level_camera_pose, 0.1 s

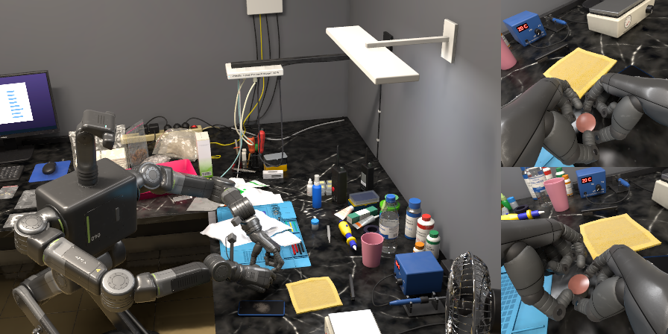R -11 1172 1556, 23 71 67, 94 0 -33, 11, tips 15 29 124, 16 65 125, 7 45 63, -10 43 56, -22 42 51. L -11 1152 1559, -13 91 -40, -94 2 34, 23, tips 17 -21 106, 16 -73 108, 6 -43 72, -10 -40 64, -22 -39 58. Camera 1939, -2 44 90, 100 5 0
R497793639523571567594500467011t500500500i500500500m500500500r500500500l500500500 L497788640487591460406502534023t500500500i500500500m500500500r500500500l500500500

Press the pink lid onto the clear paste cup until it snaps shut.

R497793639523571567594500467000t501508498i501492498 L497785640493590457407511536022i500501500m500500501r500500502
